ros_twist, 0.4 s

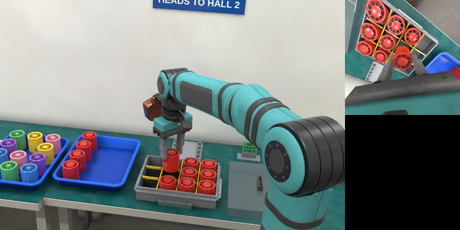R 557 109 122, 1 0 -100, -44 90 0, 49. Camera -534 341 806, 87 -18 -45, -18 -98 4

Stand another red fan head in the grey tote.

twist: {linear: {x: -0.001, y: -0.001, z: -0.097}, angular: {x: 0.00, y: 0.00, z: 0.00}}
gripper: {position: 0.043}
